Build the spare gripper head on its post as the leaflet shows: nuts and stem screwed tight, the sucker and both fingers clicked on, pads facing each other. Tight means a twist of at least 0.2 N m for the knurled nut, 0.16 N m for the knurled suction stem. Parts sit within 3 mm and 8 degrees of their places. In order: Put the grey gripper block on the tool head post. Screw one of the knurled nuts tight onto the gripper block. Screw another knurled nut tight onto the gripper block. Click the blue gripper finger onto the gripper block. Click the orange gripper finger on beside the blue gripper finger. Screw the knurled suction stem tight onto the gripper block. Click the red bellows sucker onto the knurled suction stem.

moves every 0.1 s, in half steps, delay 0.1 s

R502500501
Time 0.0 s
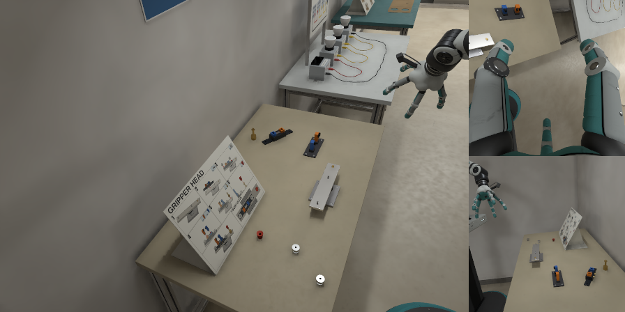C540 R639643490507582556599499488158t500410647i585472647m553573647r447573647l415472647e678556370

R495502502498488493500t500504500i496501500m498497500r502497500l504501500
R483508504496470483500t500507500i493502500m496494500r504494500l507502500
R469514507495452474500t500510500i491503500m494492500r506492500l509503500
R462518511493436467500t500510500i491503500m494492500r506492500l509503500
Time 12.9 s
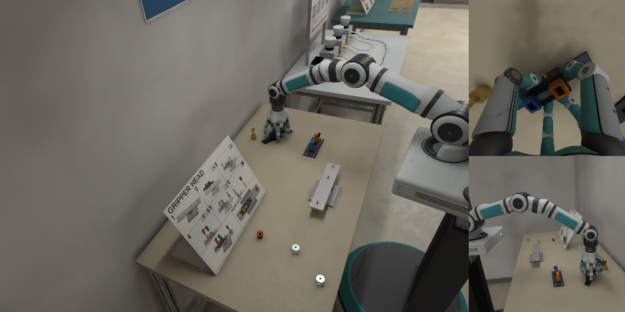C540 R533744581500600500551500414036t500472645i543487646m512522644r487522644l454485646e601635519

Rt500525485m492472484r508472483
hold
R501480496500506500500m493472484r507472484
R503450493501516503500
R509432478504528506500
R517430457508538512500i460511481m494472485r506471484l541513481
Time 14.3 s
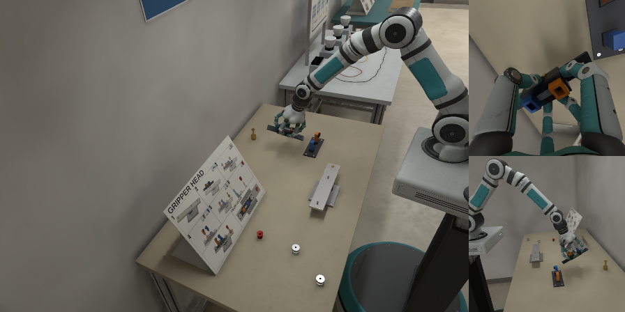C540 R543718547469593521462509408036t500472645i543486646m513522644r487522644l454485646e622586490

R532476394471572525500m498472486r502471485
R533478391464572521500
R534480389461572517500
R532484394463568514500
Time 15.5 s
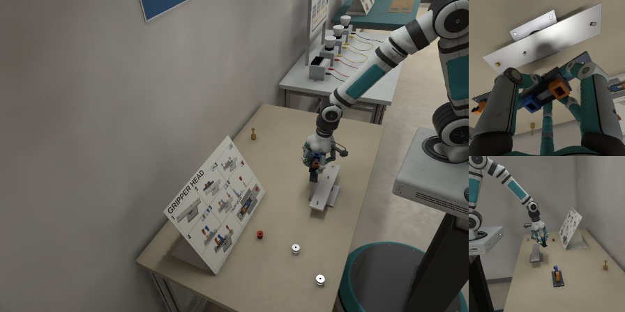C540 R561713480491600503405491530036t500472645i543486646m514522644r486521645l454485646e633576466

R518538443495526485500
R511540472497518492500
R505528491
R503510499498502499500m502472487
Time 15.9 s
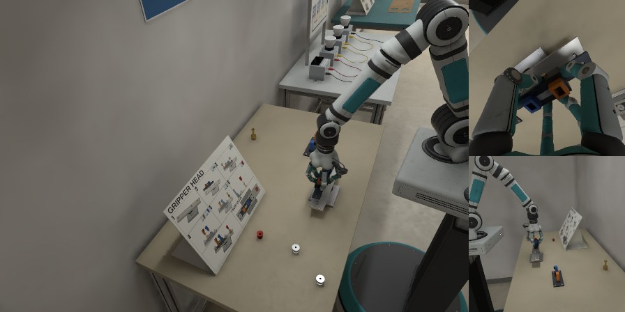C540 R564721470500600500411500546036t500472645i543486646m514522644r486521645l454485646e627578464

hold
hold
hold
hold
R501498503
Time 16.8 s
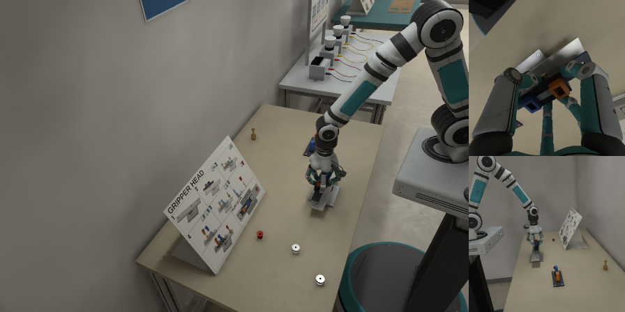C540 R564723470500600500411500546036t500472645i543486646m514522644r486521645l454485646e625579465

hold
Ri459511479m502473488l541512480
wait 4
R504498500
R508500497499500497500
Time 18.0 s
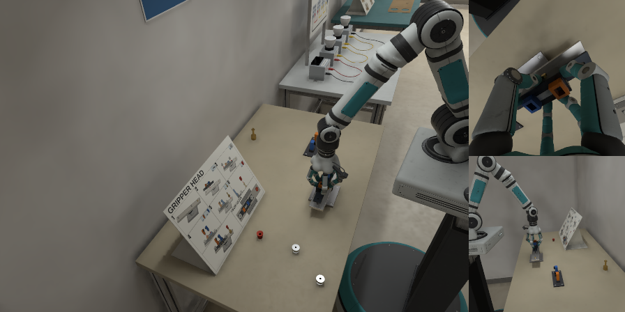C540 R566724469501600500411501546037t500472645i543486646m514522645r486522645l454485646e625579464

R504506501
R504506501
R502506501
R502506501
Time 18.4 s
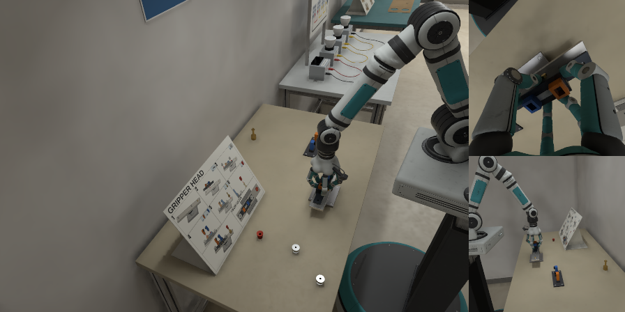C540 R566726469501600500411501546037t500472645i543486646m514522645r486522645l454485646e623580465

R503506499
R504504500i459510479m503474489l541510480
R506502500
R504500501
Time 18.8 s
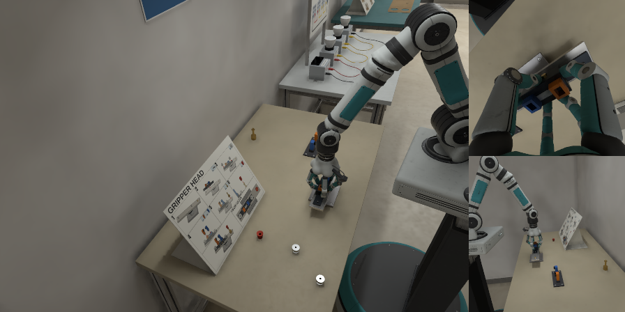C540 R566728469501600500411501546037t500472645i543486646m514522645r486522645l454485646e622581465

R499500502
R499502502498500499500t500524486r498473488
R502502501
R504500500
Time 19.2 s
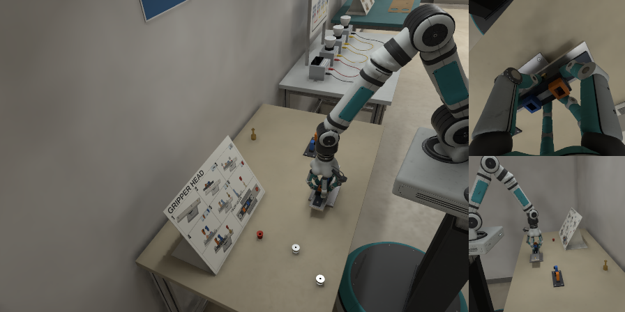C540 R565729469502600499411502546037t500472645i543486646m514521645r486521645l454484646e621581465

R504500500
R504500501t500525485
hold
R502498501
hold
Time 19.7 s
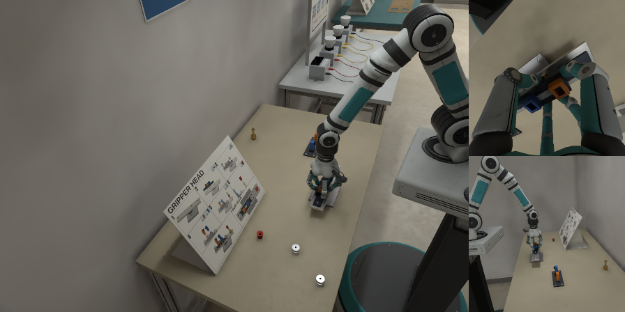C540 R566730469501600499411502546037t500472645i543486646m514521645r486521645l454484646e620581465

Rt500524486i459510478
R503500499t500513494i477505492m501487496r500486495l523505493
Rt500501500i499500500m500499500r500499500l501500500
Rt500499500i500500501m501500500r499500500l500500501
Ri500501500m501500500r499500500l500501500
Rt500500499i500500499m502500500r499500500l501500500
Rm502500500r499500500l500500499
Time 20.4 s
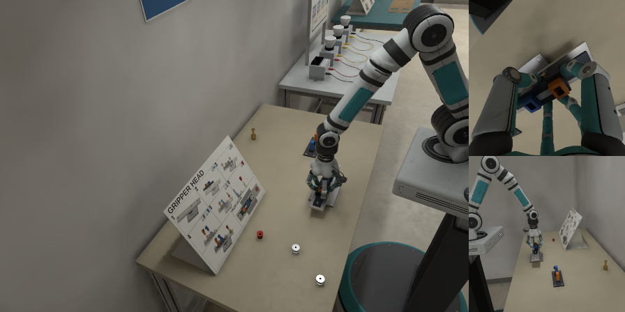C540 R565730469501600499411502546040t500470645i545486646m514523645r486523645l452484646e620581465

R504500501t500495500i504498500m505504500r496504500l497498500
Rt500486501i509497501m511512501r489511501l492497500
Rt500482501i512496501m514517501r485517501l489496500
Rt500484501i511496500m512515501r487515501l488497500
Rt500488500i511497500m509512500r491512500l488497500
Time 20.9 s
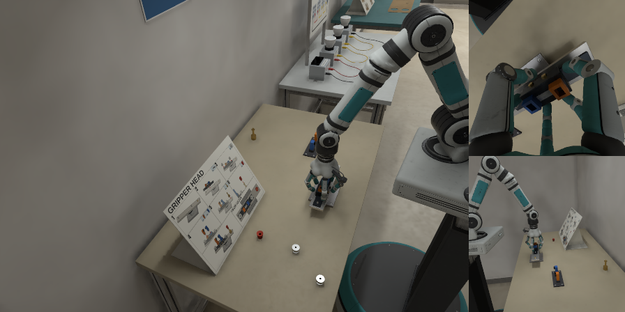C540 R566730469502600499411502546073t500454646i555482647m526536646r474536646l443481646e620582465

Rt500492500i508497500r495507500l493498500
Ri503499500m503504500l497499500
Rl501500500
Ri498501500l502501500
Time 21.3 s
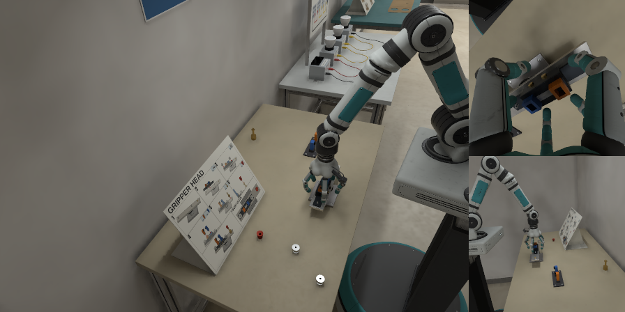C540 R566730469502600499411502546094t500444646i563480647m532545646r468544646l435479646e620582465

Ri497501500l503501500
Ri497501500l503501500
Ri497501500l503501500
Ri497501500l503501500
R502482501t500503500i497501500m498497500r502497500l503501500
R502454501t500507500i495502500m496494500r504494500l506502500
R501428496502488505500t500510500i492502500m494492500r506492500l508503500
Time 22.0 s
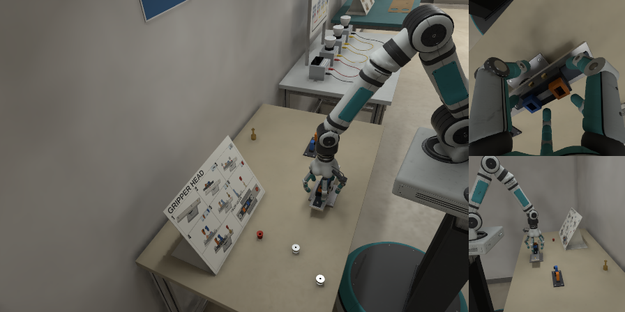C540 R565727469501600499411502546092t500446646i558481647m532544646r468543647l440480646e624580465

R499414487503466514500t500511500i490503500m494491500r507491500l510503500
R491422473504450523500t500511500i489503500m493490500r507491500l511504500
R479444460506444530500t500510500i489504500m494491500r506492500l511504500
R472468451509442533500t500504500i489504500m497496500r503496500l511504500
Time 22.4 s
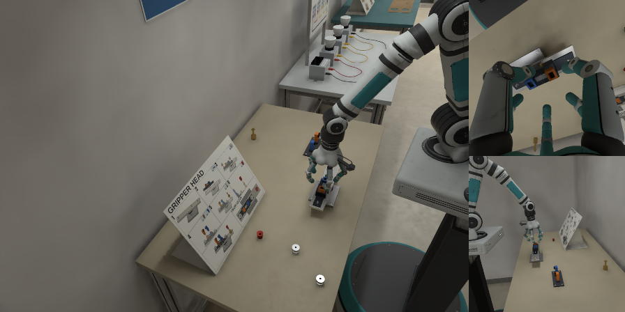C540 R564712466491600501404492526069t500458646i548484647m525535647r475534647l450484646e637574462

R470484445510440534500t500503500i489504500m498497500r502497500l511503500
R465498440513432533500i495502500l509503500
R461506434516426530500i496501500l504501500
R459514429522422521500m499499500r501499500
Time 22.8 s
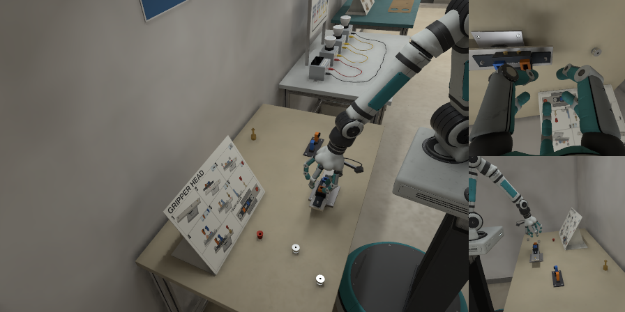C540 R556708454467594499408468478057t500463646i536488647m522530647r479530647l462488646e644572460

R455520427525418512500t500504499i493502498m496495498r504494498l505501498
R454528424526416504500t500500501i499500500m500500501r499500500l501500500
R453534426528418500500m501501500r499501500l501501500
R456538430526422493500t500498501m502502501l500500501
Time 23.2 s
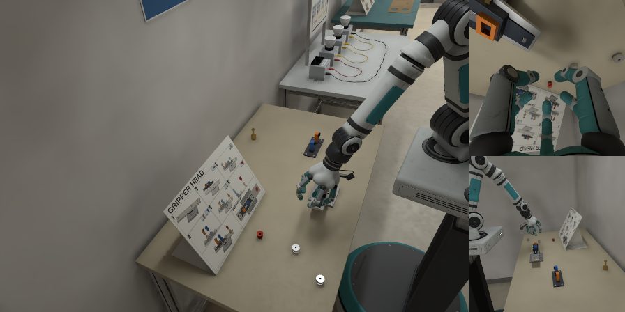C540 R546713438461592493442469424051t500466646i532489646m519527646r481526646l466489645e633576455

R460538436524428481500l500500501
R464538443523436474500
R468538449520442471500
R472542457517448472500
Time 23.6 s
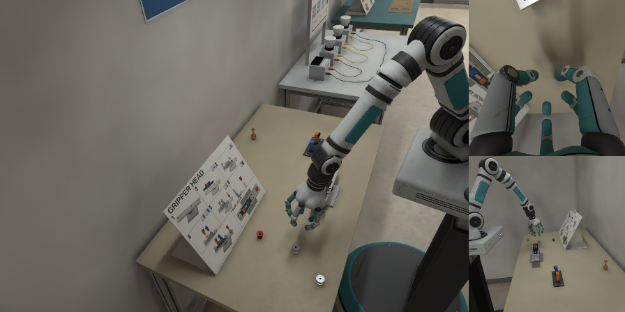C540 R537722423477597493489490401056t500464647i534489647m521529647r479529646l465489647e617585447

R476546461514454475500
R482548469510462480500
R490544481504470489500
R497530492501480496500
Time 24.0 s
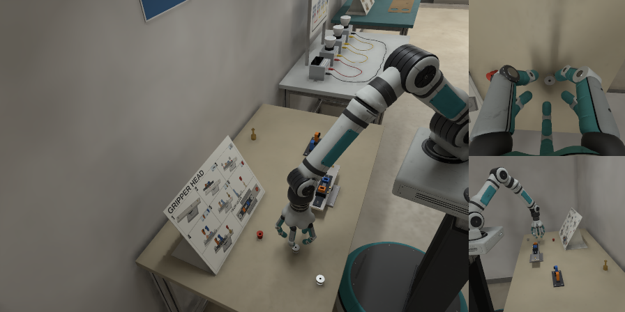C540 R532732415498600499523500403056t500464647i534489647m521529647r479529646l465489647e603598440

R501512498
hold
hold
hold
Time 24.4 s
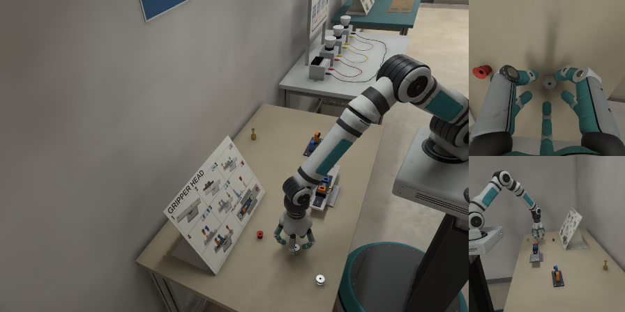C540 R531736414500600500532500405056t500464647i534489647m521529647r479529646l465489647e600602438

hold
R508516497498498499500t500505500i497501500m498497500r502498501l504501500
R511532494i495502500m497496500r503497501l505502500
R508534495t500502500i498501500m499499500r501499500l502501500
R503526497t500505498i494502498m496495498r504495498l506502498
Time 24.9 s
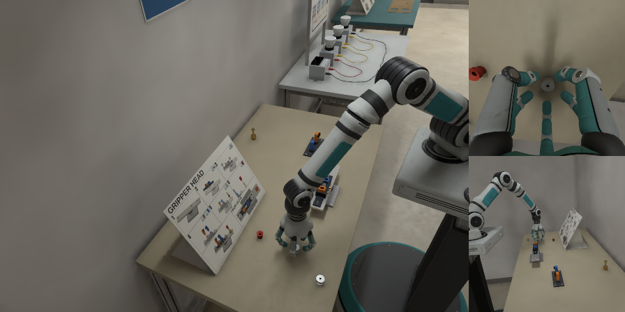C540 R532740413500600499532499405051t500467647i532489647m520527647r480528647l468490647e598604438

R504514501t500502500i499500500m499499500r501498500l502501500
Rt500505500i496501500m497496500r503496500l505501500
Rt500507501i494502501m496495501r504494501l506502501
Rt500510500i491503500m494492500r506492500l509503500
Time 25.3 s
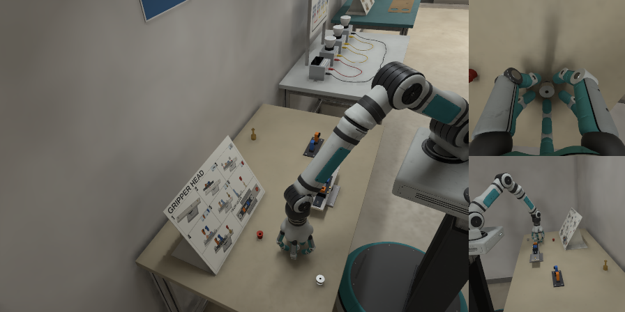C540 R532744413500600499532499405043t500471647i529491646m518524646r482524647l472491647e597606437

Rt500511500i489504500m493491500r507491500l511504500
Rt500506500i495502500m497495500r503495500l506502500
Rt500502500i495502500m497496500l505502500
Rt500504498i496501498m497496497r503495497l504501498
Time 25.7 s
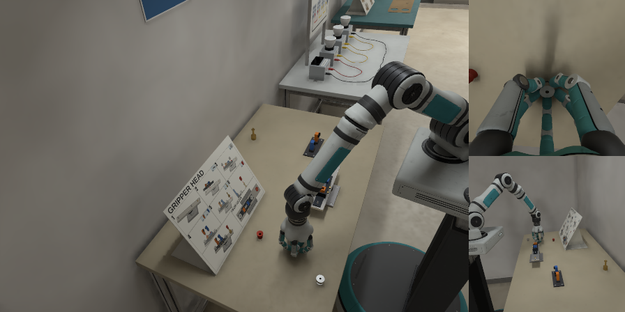C540 R532744413500600499532499405024t500481648i519494647m512517648r488517648l481494648e597605437

Rt500508495i491503495m493491494r507490494l510503494
Rt500512493i486504491m490487490r510486490l515505490
Ri486504492m490487491r510486491
Rl514505492
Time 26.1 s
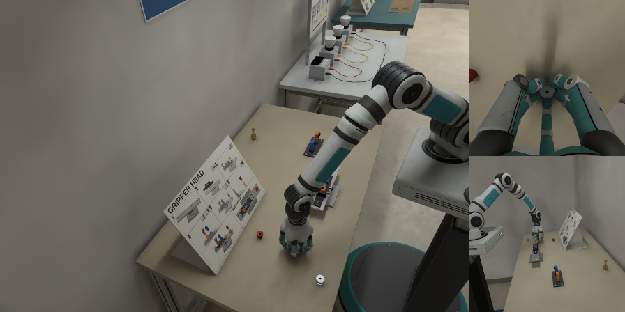C540 R532744413500600499532499405022t500482646i518494646m511515647r489516647l483494646e597606437

Rr510487492
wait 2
R504470501500492504500
R506442507498482510500
R514434514495476519500
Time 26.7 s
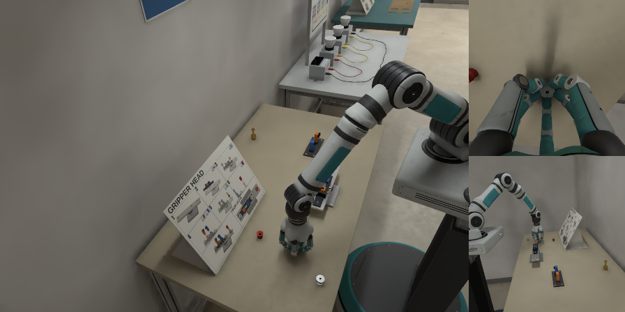C540 R532742413499600499535500406021t500482646i518494646m511515646r489516647l483494646e598604437

R519442522494472528500
R523450528495470535500
R526456532499468536500
R534454545503460536500
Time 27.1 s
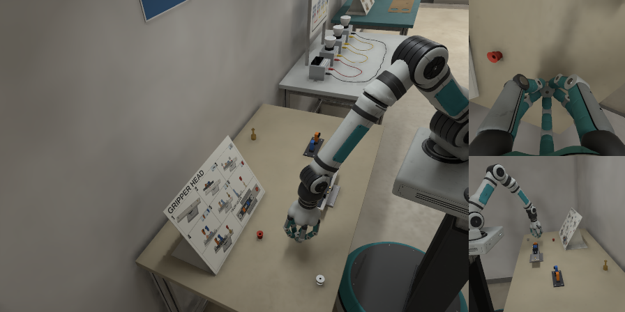C540 R535729417480598494553505415021t500482646i518494646m511515646r489516647l483494646e610590443

R542452559511452532500
R549454572520448521500
R553458578528446506500
R547466574527450491500
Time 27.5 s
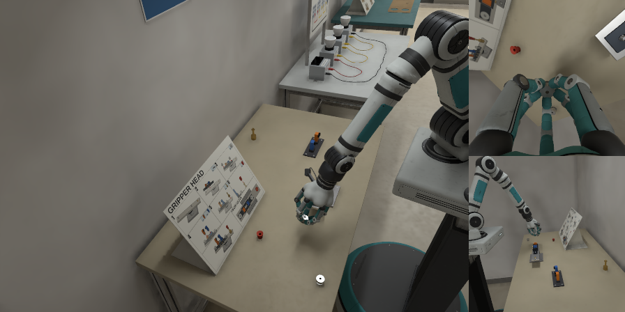C540 R544718431462592491578527443021t500482646i518494646m511515646r489516647l483494646e629578453

R538478562524460477500r511488491l513505493
R531490553519470467500
R529496548514474463500
R528506545511478466500
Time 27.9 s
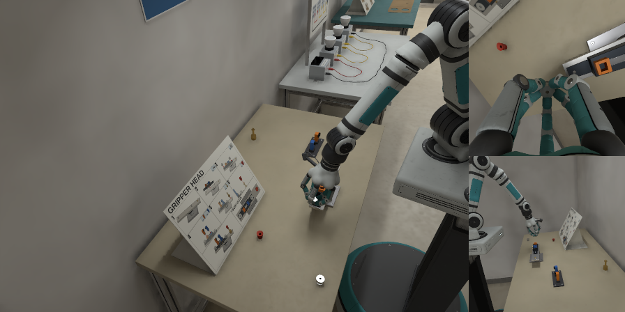C540 R552714444480598497594518472021t500482646i518494646m512515646r489516647l483495646e631576457

R527516542507480471500
R518528531503484480500
R511538517502488488500
R506528507502492494500
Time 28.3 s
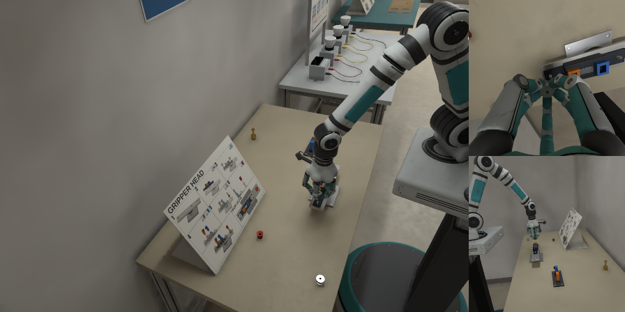C540 R557719452499600500599501486021t500482646i518494646m512515646r489516647l483495646e623580458

R504510501
hold
hold
hold
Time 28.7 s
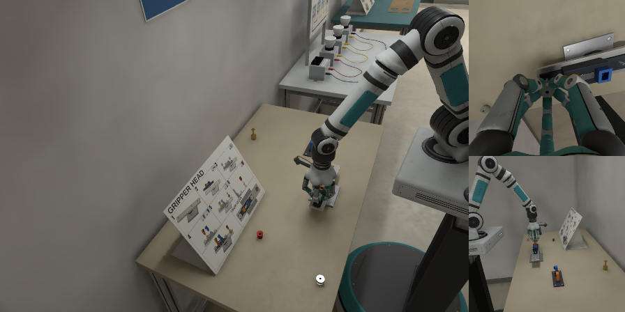C540 R558722452500600500599500489021t500482646i518494646m512515646r489516647l483495646e622580458

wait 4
Rm489488491r509487491l513504493
hold
R501502503
R501510503
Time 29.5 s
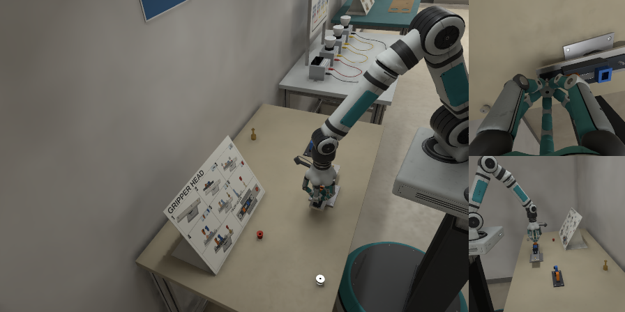C540 R558722452500600500599500489021t500482646i518494646m511515646r489516646l483494646e622581458

R501514503498500499500
R502512501
R504510501
R504510501
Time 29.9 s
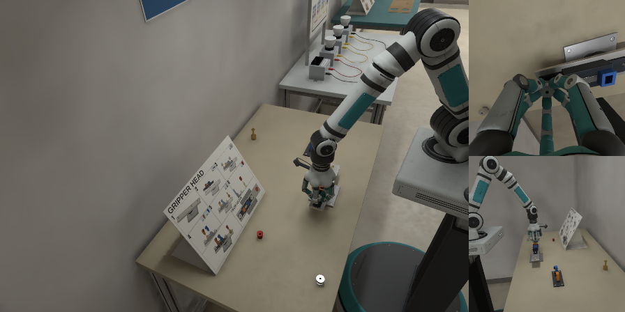C540 R557725452501600500599499489021t500482646i518494646m511515646r489515646l483494646e620582458

R504508501499528502500
R502504501499570502500
R504500501500596500500
R504498501500604500500
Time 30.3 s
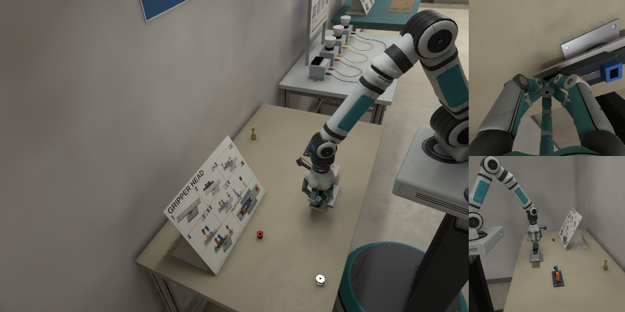C540 R557727452500600499590500456022t500482646i516491646m512516646r489516646l483495646e619582458

R504498501500588500500i492511494r510487491
R506494502500548500500i496515495m487488491r508485491l513501493
R506492502i497517495m485489491r506484491l513499493
R506492502497504501500i497518495l513498494
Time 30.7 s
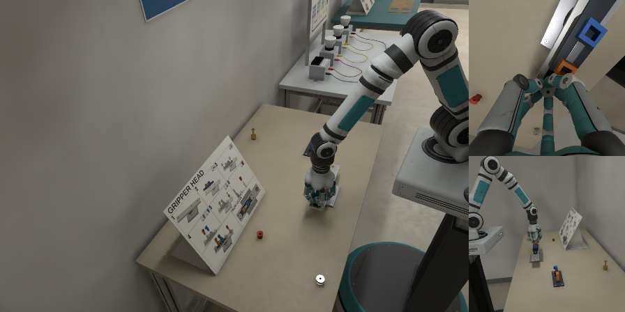C540 R557726452500600501559500419022t500483646i512487645m514515647r491517646l483497646e619582457

hold
Ri496518494r507483491
Rm486487489
R504496500499514502500
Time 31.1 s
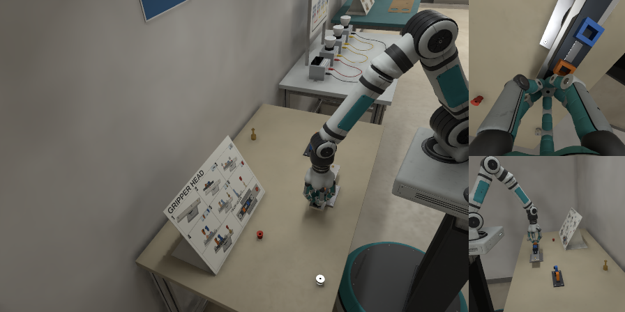C540 R557726452500600501558500419022t500483646i513490646m512517647r488516647l484494646e619582458

R504498500504542500500
R505500498509566499500
R505500498513578501500t500509495i494515493m488485489l512503493
R503500497513580501500m490484490r512487491l511505493
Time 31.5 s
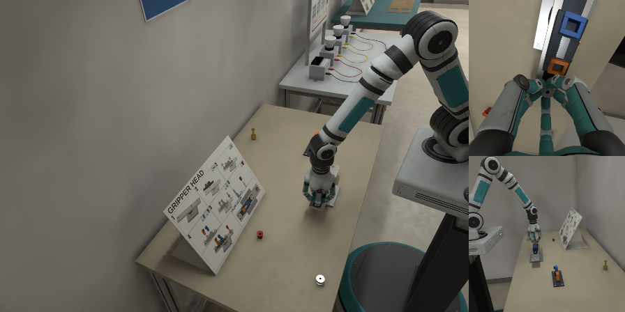C540 R557726452502600505534504406022t500483646i516492646m509518646r486514647l484492646e618583456

R501500496515580501500i490511493m493484491r514489491l511507494
R501502498516582504500i490510492l510508493
R501502498517584506500m494484491r514490491
R503502499516588508500i489510492l510508493
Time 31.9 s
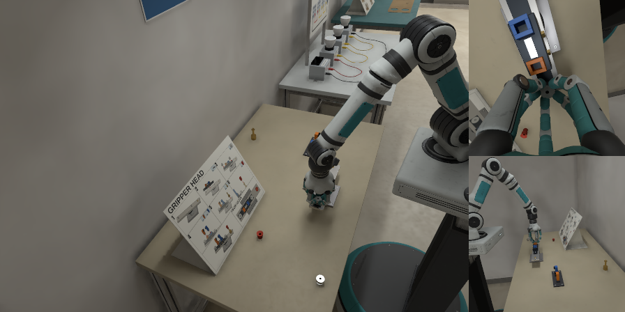C540 R558727452506599513475515404021t500483646i518495646m509517646r486513646l484492646e616584454

R502502501513596511500
R502502501511600517500
R502502501510602519500
R502502501509604516500i490510493m493485492r513489492l510508494
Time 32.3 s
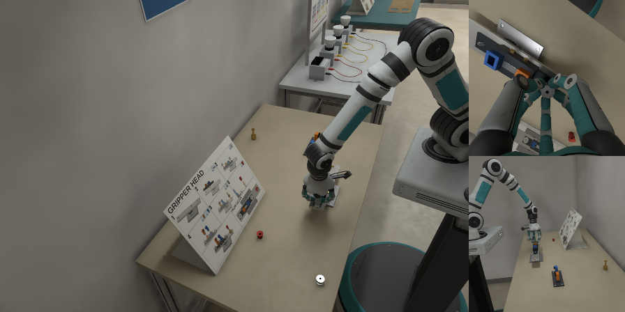C540 R558727452509598517413516454021t500482646i517494645m510516645r487514646l483493646e615585453

R500502500509604516500
R501502503511604517500
R501502503510604519500
R501502503510604519500i491511495r514487490l512508493
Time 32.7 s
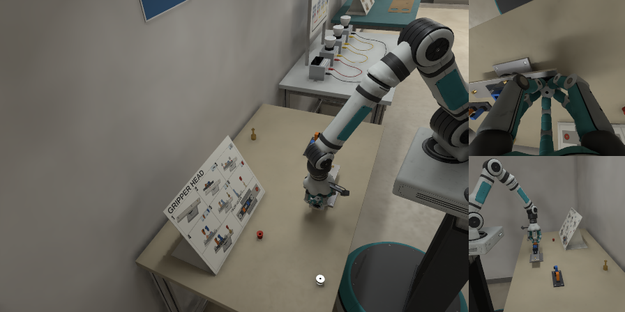C540 R558727452510598517402506520021t500483646i517493645m511516645r488516647l483494646e614585453

R501502503511604517500
R500502504511604517500
R500502504510604519500
R500500504510604519500t499508496i491512494
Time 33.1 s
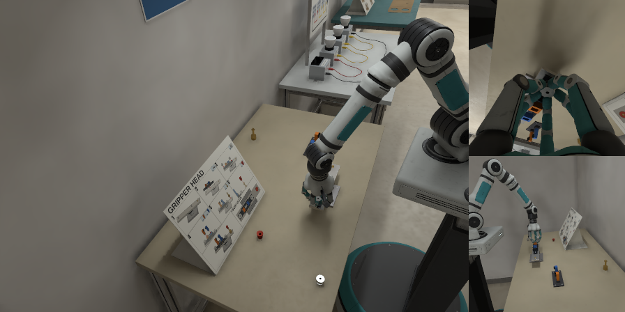C540 R558727452510598516445491583022t500483645i517493645m512516646r489517647l483495646e614585453

R500500504511604517500
R500502504511604517500
R502502507511604517500
R502500507511604517500
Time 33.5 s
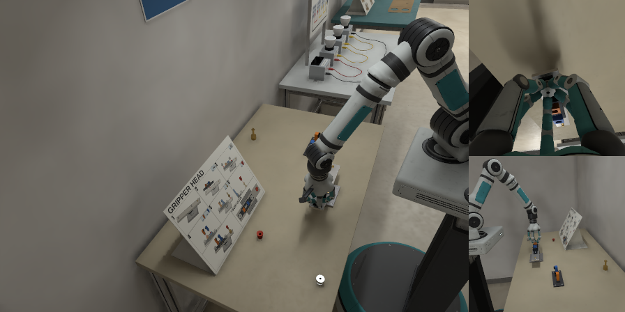C540 R558727451509598516531482593022t500484645i517494645m513517647r489517647l484496646e615585453

R502500505511604517500t500507497m489484490r512485489l510505494
R504498506509584514500t500504499i494505497m494491495r507491495l506503497
R504494506506542507500t500501500i499501500m499499499r500499500l501500500
R504492506501492498500t500500499i500500499m500500499r499500500l499500500
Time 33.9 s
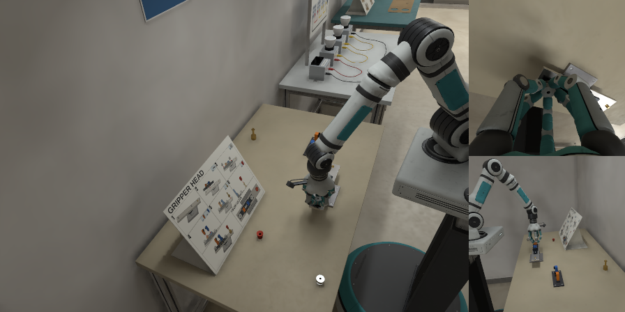C540 R557727451508598516583485553023t500483646i518493646m513517647r489517647l484495646e615585453

R504490506497442490500t500500499i500501499m500501500r500501500
R505490504493410484500t500500499i501500499m501501500r500501499l500501499
R504494501492398482500t500500499m501502500r500502500l500502499
R504496501492394482500t500498499i504499500m503504500r497504500l497501499
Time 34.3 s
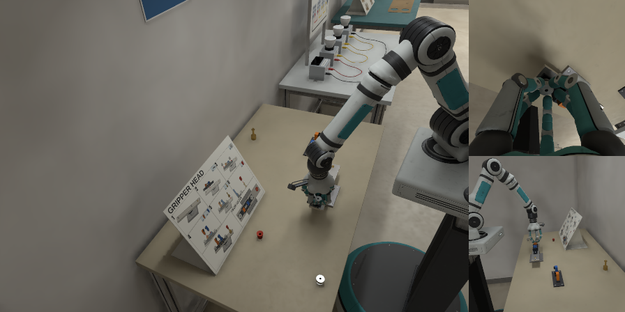C540 R557725452509598516558482579026t500480646i519493646m513517647r489518647l481493647e616584453

R504498501490392481500t500496500i504499501m502503500r497503500l495499500
R504498501490394481500t500495500i504499501m501502500l495498500
R502498501490396481500
R502498501492396482500
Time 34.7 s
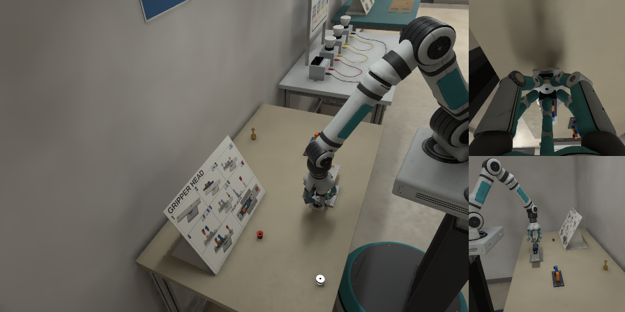C540 R558725452509598516482485597034t500476646i522492646m515520647r486521647l477493646e616585453

R502498501491396484500t500500501r499499500
R502498501489394483500
R502498501490394481500
R502498501492396482500
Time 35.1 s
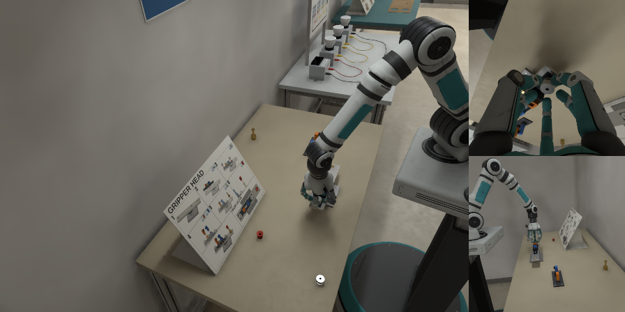C540 R558725452509598517417498555035t500475647i523492646m515521647r485521647l475492646e616585453

R502498501492396482500
R504498501490396481500
R504498501490396481500
R502498501489396483500
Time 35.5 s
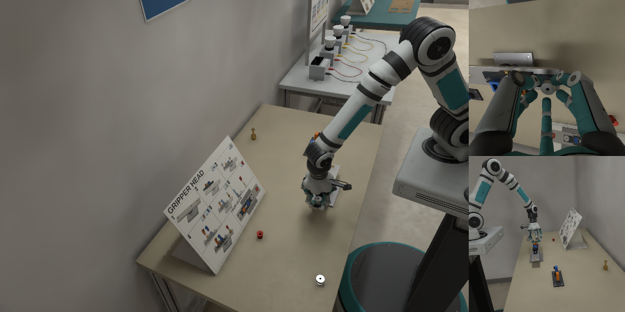C540 R558725452510598517403513480035t500475647i523492646m515521647r485520647l475492646e615585453

R503498499489396483500
R504498500492396482500
R504498501492394482500
R502498501489394483500
